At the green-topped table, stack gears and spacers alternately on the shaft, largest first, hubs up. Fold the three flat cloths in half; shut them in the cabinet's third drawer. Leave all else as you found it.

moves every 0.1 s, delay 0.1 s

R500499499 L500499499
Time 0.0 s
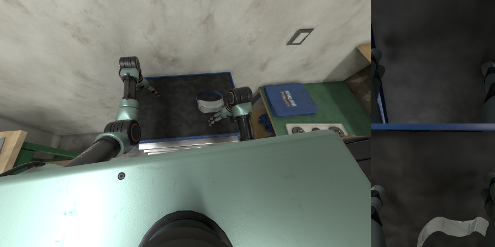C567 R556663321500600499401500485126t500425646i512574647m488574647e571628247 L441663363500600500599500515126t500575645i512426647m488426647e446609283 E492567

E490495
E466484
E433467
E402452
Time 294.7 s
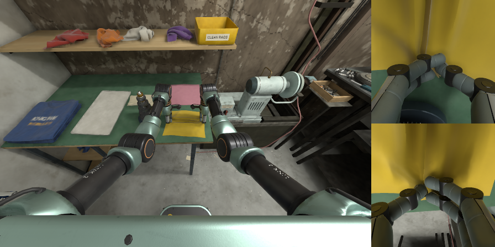C552 R530656379500600502499498600000t500483643i512497644m488497644e544598299 L475657378501600501502501400000t500511642i512507643m488496643e461598299 E500552

Rm500488494 Lt500489495
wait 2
R500500497501500502500i500488494 L499498498501500499500
R501496497502500503500 L499494498503500497500
R501492497504500505500m500487493 L499490498505500496500i500508495
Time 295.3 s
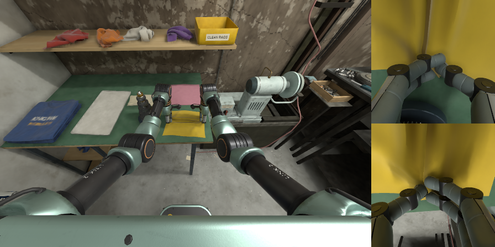C552 R530656379499600502499498600000t500483643i512497644m488497645e544599299 L475656378501600502502502400000t500511642i512507643m488497643e461599298 E500552

R501487498505500506500 L499485499506500495500
R501482499507500508500i500489494 L499482498507500493500
R501479500508500509500t500516493 L499480499508500491500
R502479500509500510500 L499479500509501490500
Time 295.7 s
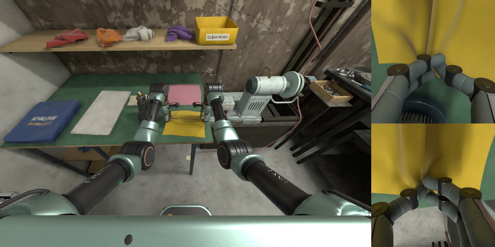C552 R531651379490599510500490599000t500484643i512496644m488496644e546605294 L475651378510599511502511401000t500511642i512507643m488497643e460605293 E500552

R502478501509499511500 L499478500510501490500
R501478502509499510500 L499478500509500491500
R501478503509500509500 L499478501508500491500
R501478504508500508500 L499479503508500492500
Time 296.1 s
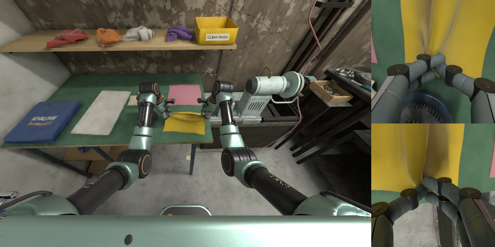C552 R531642380475594523501476597000t500484643i512495644m488496644e550610290 L475641379524594524504524403000t500511642i512507643m488497643e457611289 E500552

R501479505507500508500 L499479504507500493500
R501479506506500508500 L499479506507500493500
R501480506506500507500 L499479507507500493500
R501480508507500506500 L499480508507500493500
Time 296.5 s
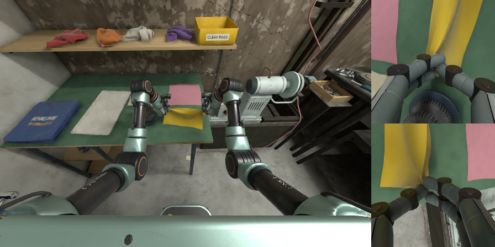C552 R531632383464587533505466594000t500484643i512495644m488496644e554612289 L475632382534587535507535406000t500510642i512507643m488497643e453613288 E500552

R501482508506500506500 L499482509506500493500
R501484507505500506500 L499484508505500494500
R500486506505500505500 L499487506505500496500
R500490504504500504500 L500490505504500497500
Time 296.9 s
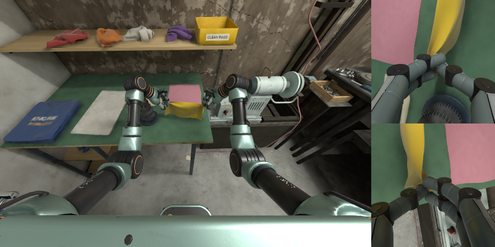C552 R531624387456580541509459591000t500484643i512495644m488496644e558611290 L475624386543580542511542410000t500510642i512507643m488497643e449612289 E500552

R501493503 L500493503502500497500
R500496501501500501500 L500495501
L500498499501500500500
R500499499 L500499499
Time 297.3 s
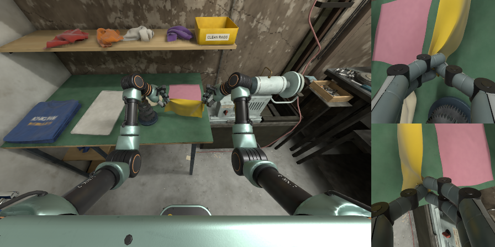C552 R531621389453577544510456589000t500484643i512495644m488496644e559611291 L475621388546577545513545411000t500510642i512507643m488497643e447612290 E500552

hold
hold
hold
hold
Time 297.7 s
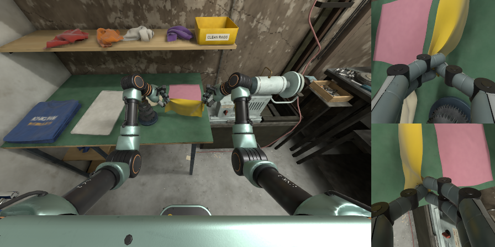C552 R531621389453577544510455589000t500484643i512495644m488496644e559611291 L475621388545577546513545412000t500510642i512507643m488497643e447612289 E500552

hold
hold
hold
hold
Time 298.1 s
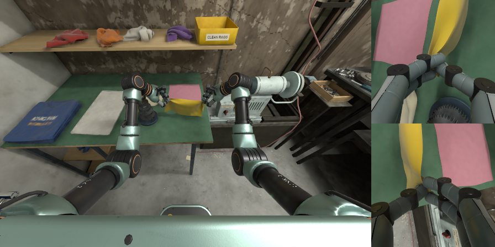C552 R531621389453577544510455589000t500484643i512495644m488496644e559611291 L475621388545577546513545412000t500510642i512507643m488497643e447612289 E500552

hold
hold
hold
hold
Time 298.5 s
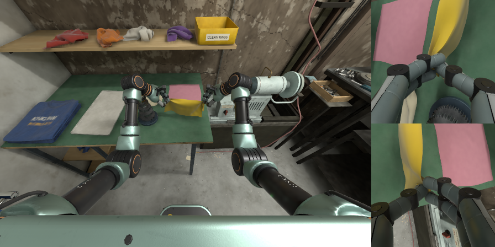C552 R531621389453577544510455589000t500484643i512495644m488496644e559611291 L475621388545577546513545412000t500510642i512507643m488497643e447612289 E500552

hold
R500501497 L500501498
R500504496 L500504496499500500500
R500507495 L500507494
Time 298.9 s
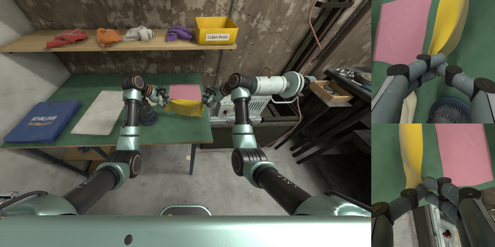C552 R531622388453577544510456589000t500484643i512495644m488496644e559611291 L475622387545577545513545412000t500510642i512507643m488497643e447612289 E500552

R500509493500500499500 L500509493499501499500
R500511491 L500512492499501499500
R500512489 L500514490498500500500
R500514488 L500514489498500500500
